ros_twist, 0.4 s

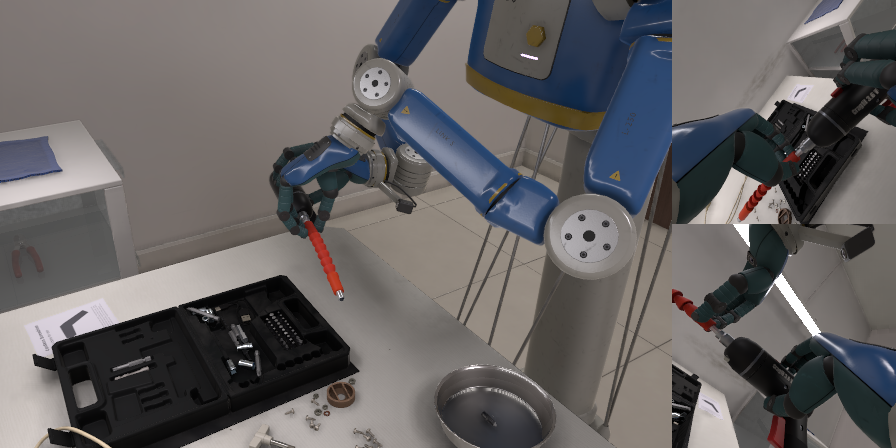R 457 -121 177, 87 -11 -48, 47 -7 88, 38, tips 15 18 124, 21 71 125, 4 72 125. L 474 9 180, 2 4 -100, -99 13 -1, 9, tips 15 -33 124, 21 -57 125, 5 -57 125. Base. Camera 758 751 620, -35 -80 -48, -91 40 0

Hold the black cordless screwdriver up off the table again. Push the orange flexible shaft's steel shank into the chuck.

right_twist: {linear: {x: 0.000, y: 0.000, z: 0.000}, angular: {x: 0.00, y: 0.00, z: 0.00}}
right_gripper: {position: 0.024}
right_thumb: {thumb_x: 0.000, thumb_y: 0.000, thumb_z: 0.000}
right_index: {index_x: 0.000, index_y: 0.000, index_z: 0.000}
right_middle: {middle_x: 0.000, middle_y: 0.000, middle_z: 0.000}
left_twist: {linear: {x: -0.001, y: 0.004, z: 0.000}, angular: {x: 0.00, y: 0.00, z: 0.00}}
left_gripper: {position: 0.000}
left_thumb: {thumb_x: 0.000, thumb_y: 0.000, thumb_z: 0.000}
left_index: {index_x: 0.000, index_y: -0.003, index_z: 0.003}
left_middle: {middle_x: 0.000, middle_y: 0.000, middle_z: 0.000}
cmd_vel: {linear: {x: 0.000, y: 0.000}, angular: {z: 0.000}}
